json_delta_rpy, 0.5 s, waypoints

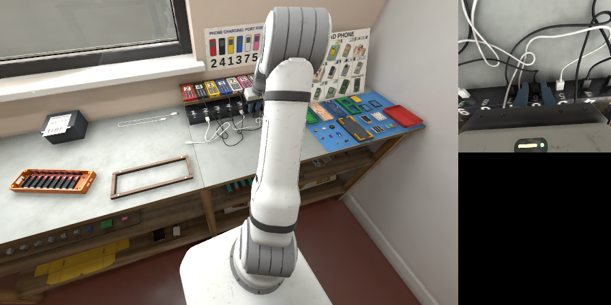R 596 -259 40, 26 -3 -96, 10 99 0, 25. Base. Camera -5 120 572, 59 -25 -77, -39 -92 0

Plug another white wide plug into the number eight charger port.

{"arm": {"position": {"x": -10.0, "y": 2.3, "z": 90.5}, "rotation": {"roll": 0.2, "pitch": 0.4, "yaw": 1.9}}, "base": {"forward": 0.2, "left": 0.0, "turn_left": 0.0}}
